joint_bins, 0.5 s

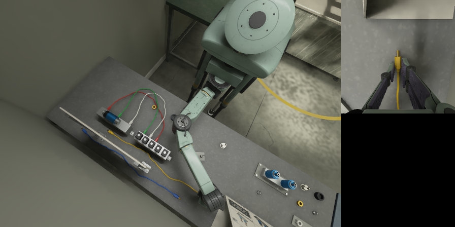R joints 12 99 -83 69 -81 95 -33, 800 263 21, 0 10 -99, 100 1 0, 14. Torso joints 578. Base. Camera 835 -5 968, -34 -15 -93, -54 84 7

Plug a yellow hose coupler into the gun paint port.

135 145 142 137 135 133 138 0 128 128 128 128
